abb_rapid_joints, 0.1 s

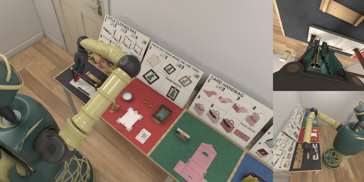R joints 117 16 63 102 -41 -73 73, 580 106 112, -42 5 -91, -11 -99 0, 12. Torso joints 530. Base. Camera -83 -691 1310, 51 26 -82, 50 -86 4
MoveAbsJ [116.8,15.8,63.0,102.2,-41.4,-73.1,73.1], vmax, fine, tool0;
g_MoveTo 12.0;
Set_torso [530.0];
Set_base [0.0,0.0,0.0];

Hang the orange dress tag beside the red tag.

MoveAbsJ [117.4,16.2,63.7,99.5,-40.2,-75.3,72.9], vmax, fine, tool0;
g_MoveTo 24.0;
